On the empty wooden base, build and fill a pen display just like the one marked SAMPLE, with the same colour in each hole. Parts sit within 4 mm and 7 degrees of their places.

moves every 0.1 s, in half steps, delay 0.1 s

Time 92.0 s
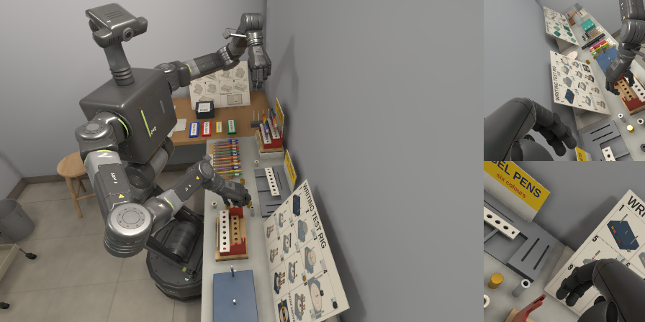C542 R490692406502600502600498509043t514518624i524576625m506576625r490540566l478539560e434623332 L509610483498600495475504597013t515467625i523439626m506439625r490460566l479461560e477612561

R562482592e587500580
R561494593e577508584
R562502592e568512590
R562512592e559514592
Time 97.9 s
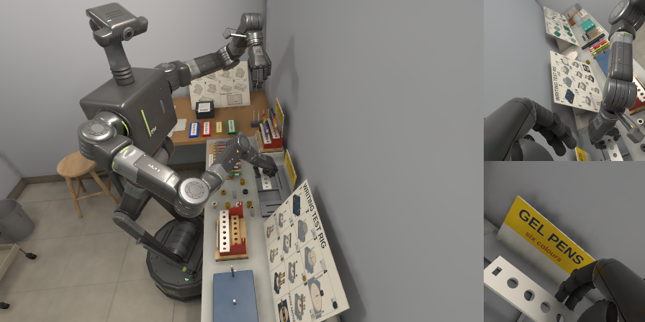C542 R517696445503600500599497513032t515523624i524570625m506569626r490543556l478542551e458645371 L509610483498600495475504597013t515467625i523439626m506439625r490460566l479461560e477611561

R456448419e467472419
R452464414500500500500e456478419
R449480408e444482418
R448492407e434486419
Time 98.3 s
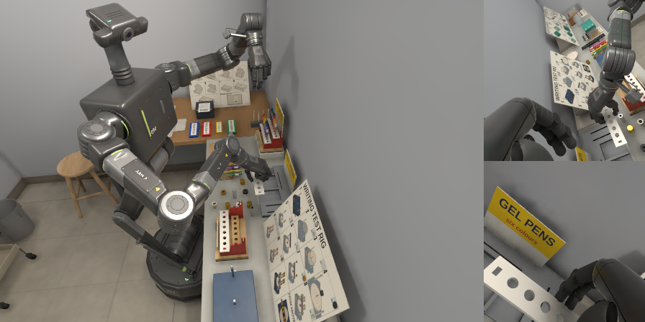C542 R508687428504600500599496513032t515523624i524570625m506569626r490543556l478542551e451639354 L509610483498600495475504597013t515467625i523439626m506439625r490460566l479461560e477611561

R448500407e427486423
R448508407501502501500e421488428
R449514408e415488434
R450518410e412484439
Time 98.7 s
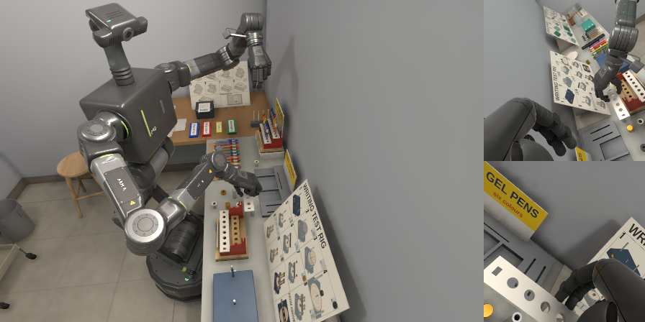C542 R498688408504600501599496512032t515523624i524570625m506569626r490543556l478542551e436636337 L509610483498600495475504597013t515467625i523439626m506439625r490460566l479461560e477612561

R450522410
R453532419
R462542435
R475546458
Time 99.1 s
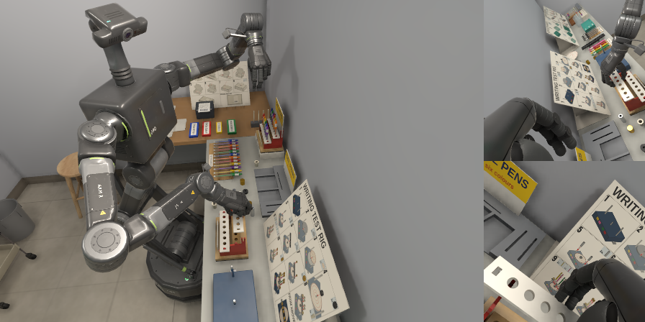C542 R489694391503600501599497512032t515523624i524570625m506569626r490543556l478542551e417634325 L509610483498600495475504597013t515467625i523439626m506439625r490460566l479461560e477612561

R488542481
R496530496
hold
hold
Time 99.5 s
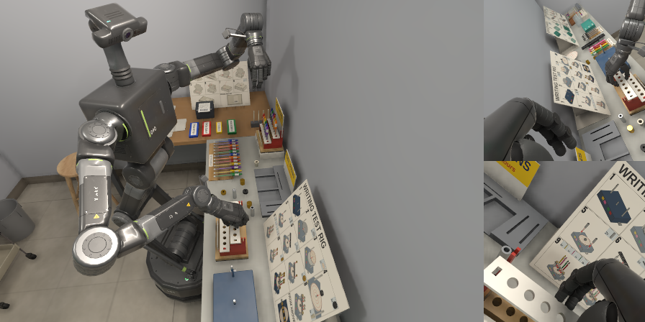C542 R487701387503600501599497512032t515523624i524570625m506569626r490543556l478542551e411635324 L509610483498600495475504597013t515467625i523439626m506439625r490460566l479461560e477612561

hold
R499500501499500499500
R500506503497502497500
R501514501
R500516500
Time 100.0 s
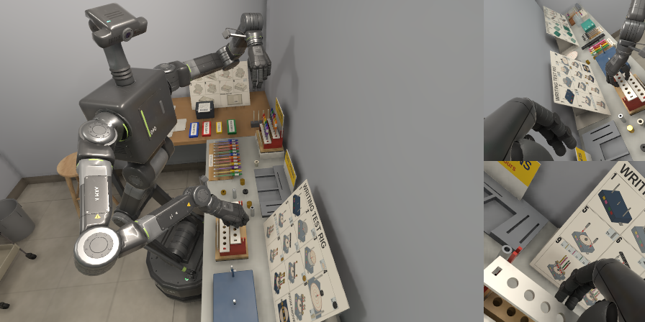C542 R487702387504600500599496512032t515523624i524570625m506569626r490543556l478542551e411636324 L509610483498600495475504597013t515467625i523439626m506439625r490460566l479461560e477612561

R500510497
R499504493
R499502490
R498502491
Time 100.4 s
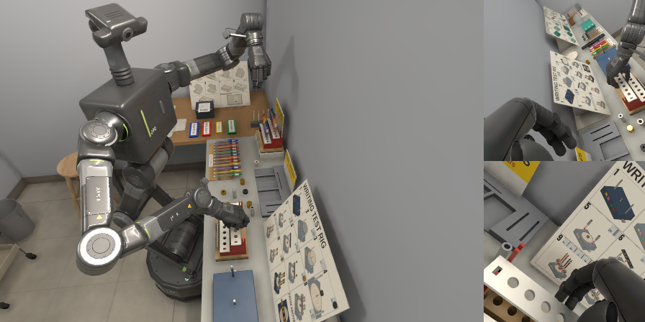C542 R487704387505600499599496512032t515523624i524570625m506569626r490543556l478542551e411637325 L509610483498600495475504597013t515467625i523439626m506439625r490460566l479461560e477612561

R499504499
R498504507
Rt500511498m500494498
hold
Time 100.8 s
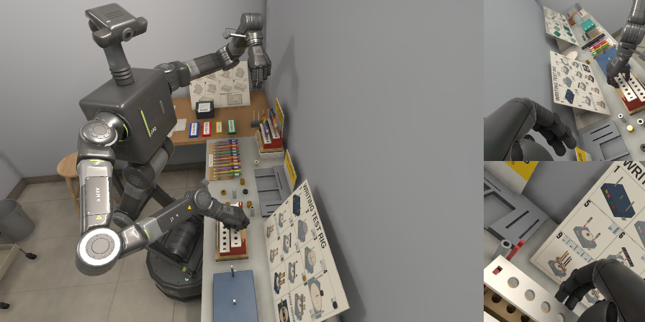C542 R487705386504600500599496511032t515523624i524570625m506569626r490543556l478542551e411638325 L509610483498600495475504597013t515467625i523439626m506439625r490460566l479461560e477612561

R499496501
hold
hold
hold
R499504501
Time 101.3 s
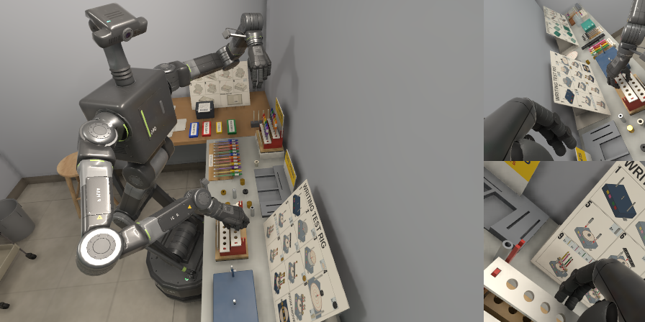C542 R487705387504600499599496511032t515523624i524570625m506569625r490543556l478542551e411638325 L509610483498600495475504597013t515467625i523439626m506439625r490460566l479461560e477612561

R499510501
R499508499
R499502499t501509498i499496499m500496498
Rt500503500i500498500m500498500
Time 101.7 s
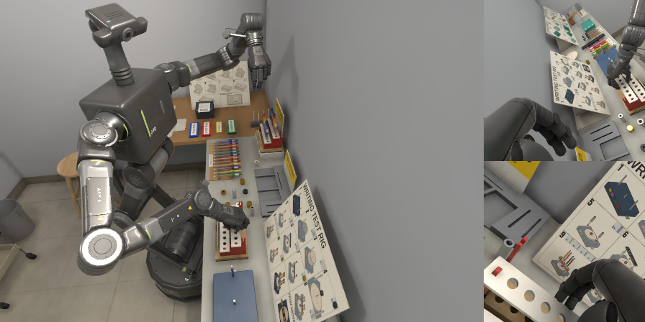C542 R487707387504600499599496512032t515523624i524570625m506569625r490543556l478542551e411639325 L509610483498600495475504597013t515467625i523439626m506439625r490460566l479461560e477612561

Rt500499500i500501500m500501500
Rt500499500i500501500m500501500
Rt500498500i500502500m500502500
Rt500498500i500503500m500503500
Rt500496500i500504500m500505500r500499501l500499501
Rt500497500r500497503
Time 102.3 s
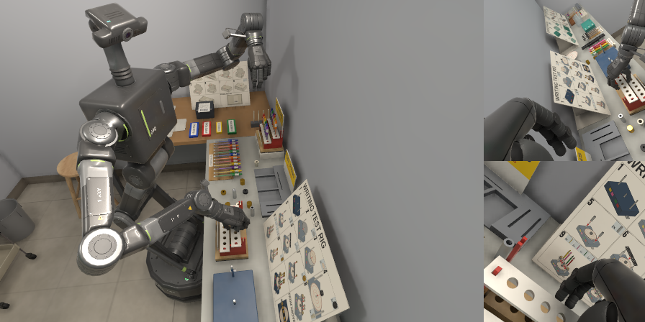C542 R487707387504600499599496511038t514520624i524573626m506573626r490543556l478542551e411639325 L509610483498600495475504597013t515467625i523439626m506439625r490460566l479461560e477612561

Rr500498506l501498505
Rt501500500l501499504
Rr500500503
Rr500500502l501499503
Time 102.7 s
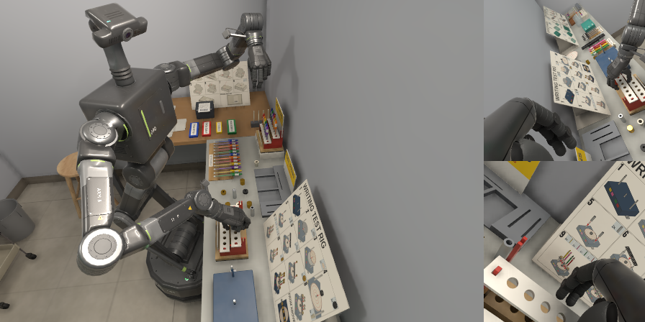C542 R487707387504600499599496511043t515518624i524576626m506576626r490540562l479540555e411639325 L509610483498600495475504597013t515467625i523439626m506439625r490460566l479461560e477612561

Rr500500502
Rr500500502l500499502
Rr500500502l500500502
Rr500500502
Lt500505501i500493502m500503498
Lt500518503i499479503m499514486
Lt500533501i495466500m499518468
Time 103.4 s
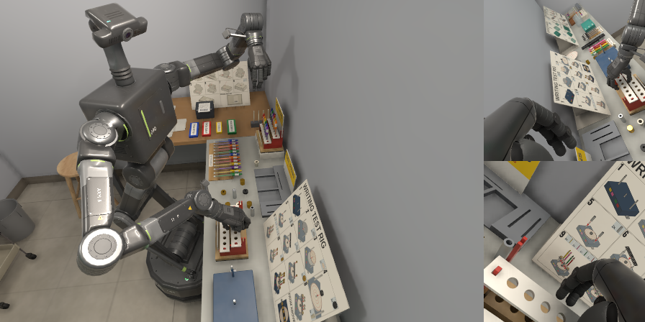C542 R487707387504600499599496511043t515518624i524576626m506576626r490540566l479539559e411639325 L509610483498600495475504597015t515468625i523437626m506440624r490460566l479461560e477612561

Lt500537497i495465496m500511459
Lt500527495i494477495m501502468
Lt500514497i495489497m501499483
Li497497499
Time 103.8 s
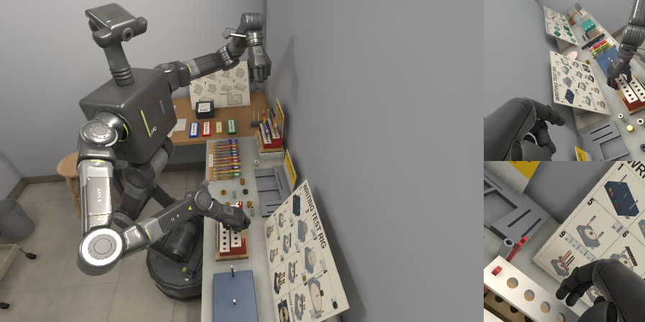C542 R487707387504600499599496511043t515518624i524576626m506576626r490540566l479539559e411639325 L509610483498600495475504597065t515507624i518397625m506456581r490460566l479461560e477612561

hold
hold
hold
Le506508492
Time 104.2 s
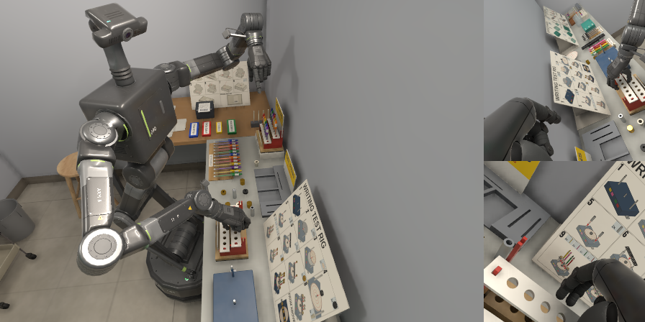C542 R487707387504600499599496511043t515518624i524576626m506576626r490540566l479539559e411639325 L509610483498600495475504597072t515512623i515394624m506456575r490460566l479461560e477612561

Le509518489
Re504492499 Lt500499500i500501500e513520485
R497484500 L493496498499504499500t500494502i500506502
R497462500 L489488494493508495500t500489501i500511501
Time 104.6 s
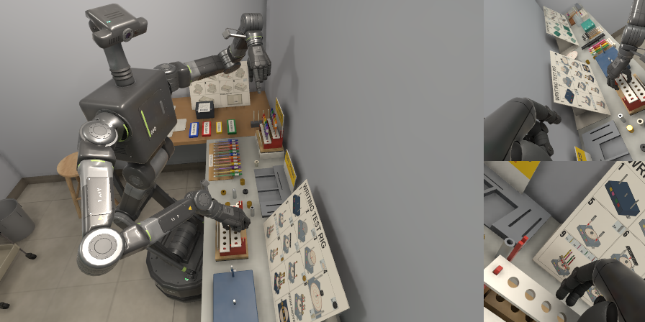C542 R487707387504600499599496512043t515518624i524576626m506576626r490540566l479539559e412638325 L509610483498600495475504597070t515511623i515396624m506456575r490460566l479461560e479615559

R496442498 L482486492489516494500t500485501i500515501
R496420496500504500500 L475480488483522491500i500511500
R495404491500508503500 L471476483479526489500t500490500i500510500
R495396491500510503500 L470474482476528489500t500489500i500512500
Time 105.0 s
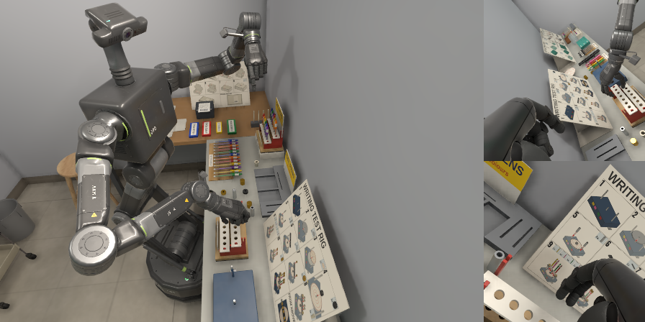C542 R487694386504600500599496510043t515518624i524576626m506576626r490540566l479539559e411633323 L505607480503599486488514598047t515496625i515412626m506456575r490460566l479461560e479616559

R495390488500512503500 L470476482476530489500t500489500i500511500e508528485
R492388488501512501500 L471476483478530488500t500491500i500511500
R494390487501512501500e502448493 L471476483479530489500t500491500i500512500
R494390487499514501500 L471474483478528488500t500491500i500512500
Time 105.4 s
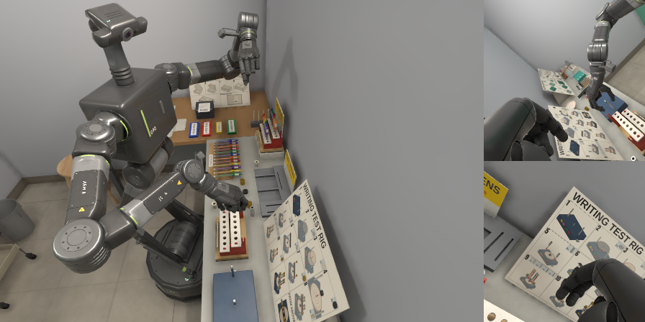C542 R485671383503600500600497501043t515518624i524576626m506576626r490540566l479539559e410624321 L500602476507595469510530595027t515483625i515426626m506457575r490460566l479461560e479621558

R494388487499514501500 L472480487476530489500t500490500i500506500
R493388490501512501500 L476490497478530490500t500498499i500504499
R495388488501512501500 L489510524478528493500t501488497i502515496m500500498r500500498l500500498
R495390488500512503500 L503536554479524498500t500497500i500501500m500500499r500499500l500500499
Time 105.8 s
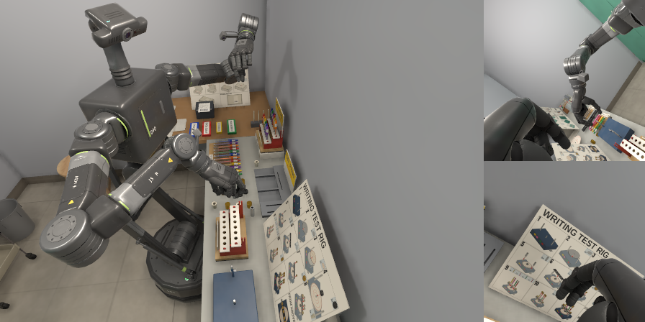C542 R484648381503600500600497492043t515518624i524576626m506576626r490540566l479539559e411615320 L495598474506588453533543584013t515474624i516436625m506457574r490460566l479461560e480626555

R495388488500512503500 L516554577484520501500t501493499i501505499r500500499
R493388490500514503500 L522564586489514502500t500504501i499493502m500500501r500500501l500500501
R493394490500512500500e518448511 L522568586493508504500t500501501i499496501
R496402490500512500500 L520570584495506507500e446524539
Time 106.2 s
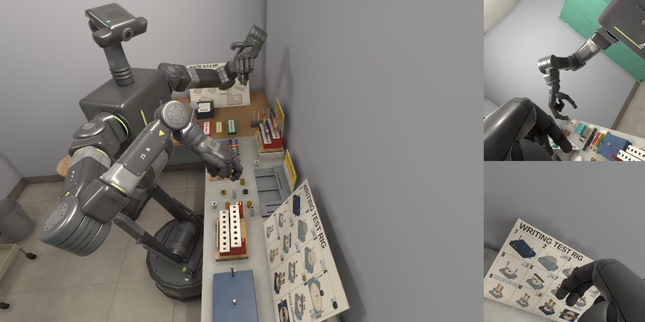C542 R483625378501600500598499482043t515518624i524576626m506576626r490540566l479539559e415606321 L498610489499582442543553574007t515470624i516439625m506456574r490460566l479461559e471637562

R496422490499510501500 L516574580498504507500e443514541
R496444493500506503500 L509580575498502507500
R496468496 L498584569502498509500
L490586563504494510500
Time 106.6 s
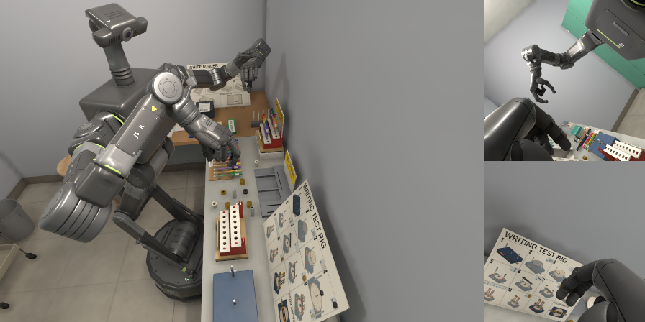C542 R483611377500600500597500477043t515518624i524576626m506576626r490540566l479539559e418597323 L501626505494579439541557571009t515470625i515437625m506456574r490460566l479461559e458642570

L483590559505490512500
L478594556505488512500
L475594553508488512500
L476592551506488513500
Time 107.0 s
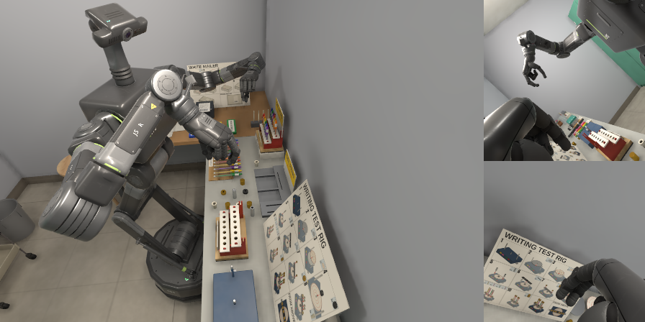C542 R483610377500600500597500477043t515518624i524576626m506576626r490540566l479539559e419597324 L497645518492580441531558575008t515470625i515437625m506456574r490460566l479461559e444647575

R500498497 L476592551506488513500e443522506
L476594551506488513500e446520503
L476592551507488510500e453518499
L476592551505488512500e459518497
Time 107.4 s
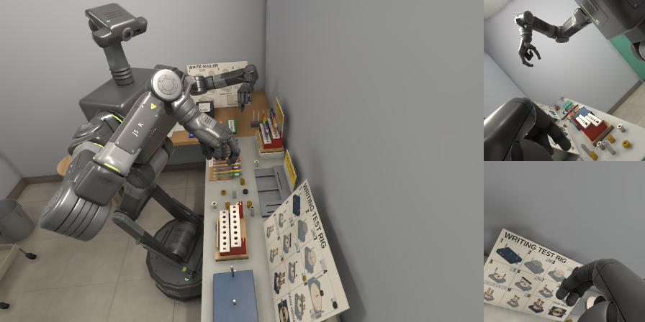C542 R483610377500600500597500477043t515518624i524576626m506576626r490540566l479539559e419597324 L492665529490582443518558580008t515470625i515437625m506456574r490460566l479461559e432653576

L476592551506488513500e464498508
L478592550506488513500e470490511
L479590551507488510500e478496506
L479592551507488510500e486510497
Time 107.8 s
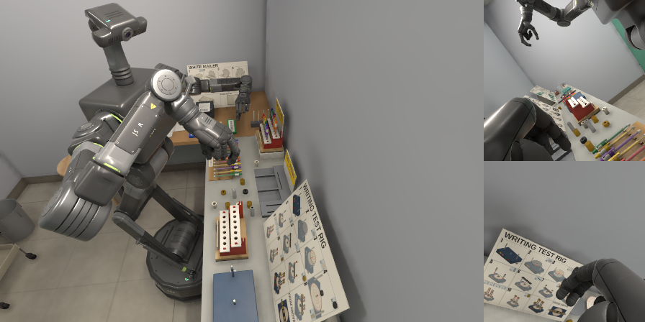C542 R483610377500600500597500477043t515518624i524576626m506576626r490540566l479539559e419597324 L487685540488582445506556582008t515470625i515437625m506456574r490460566l479461559e424654576

L477588548505488512500e493514493
L481580544505490512500e500512492
L484566536505492509500e506510492
L489546524505494506500
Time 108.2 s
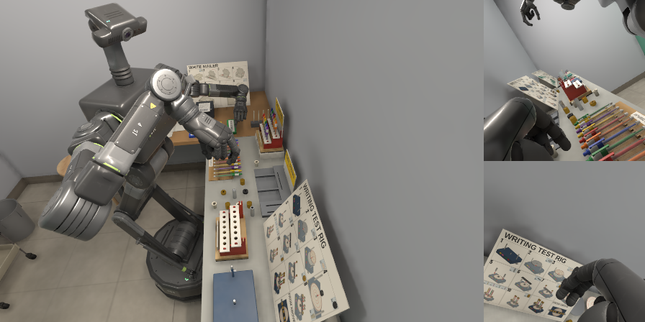C542 R483610377500600500597500477043t515518624i524576626m506576626r490540566l479539559e419597324 L483703550486583446495554584008t515470625i515437625m506456574r490460566l479461559e422656575

L494524514503496503500
L498508504
hold
hold
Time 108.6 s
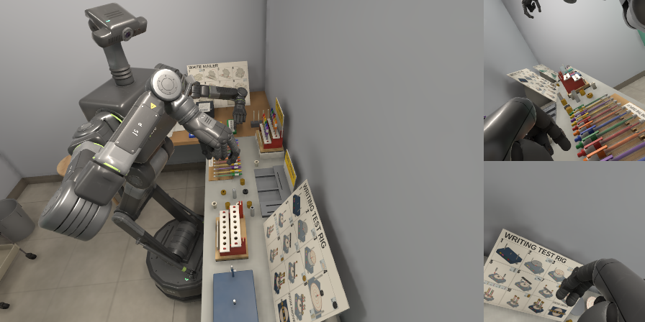C542 R483610377500600500597500477043t515518624i524576626m506576626r490540566l479539559e419597324 L481708553486583446492553584008t515470625i515437625m506456574r490460566l479461559e423658574

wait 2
R500500497
R502500496 L503498497
hold
R502500496
hold
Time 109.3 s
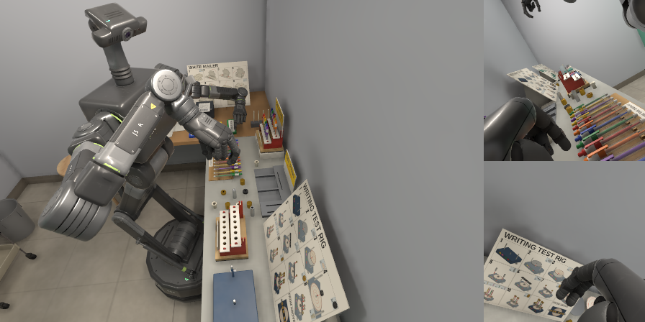C542 R483610376500600500597500477043t515518624i524576626m506576626r490540566l479539559e419597324 L482708553486583447492553585008t515470625i515437625m506456574r490460566l479461559e423658574

hold
hold
Le499484511
Le502470520
hold
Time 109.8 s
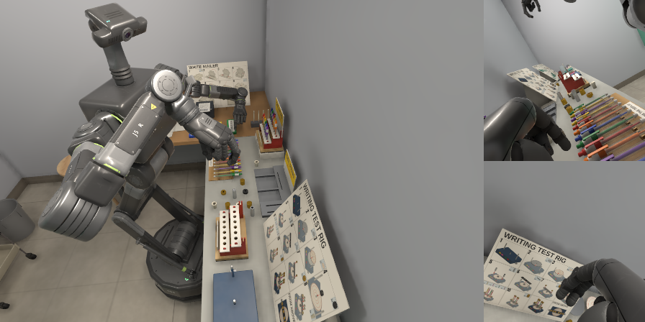C542 R483610376500600500597500477043t515518624i524576626m506576626r490540566l479539559e418597324 L482708553486583447492553585008t515470625i515437625m506456574r490460566l479461559e423657575

hold
hold
L500512497
L500524497
